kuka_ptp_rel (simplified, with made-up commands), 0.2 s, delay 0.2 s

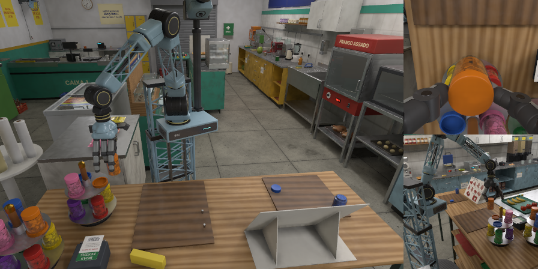R joints 26 18 -35 115 13 52 -43, 371 -455 334, 0 1 -100, 90 -43 0, 47, tips 0 -36 176, 30 98 175, 0 34 177, -30 95 176. Torso joints 650. Base. Camera 1375 -521 899, -79 42 -45, 47 88 0

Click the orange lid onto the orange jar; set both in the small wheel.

PTP_REL {A1 1.75, A2 1.14, A3 0.06, A4 -2.04, A5 0.56, A6 1.09, A7 -1.59}
GRIP(32.4)
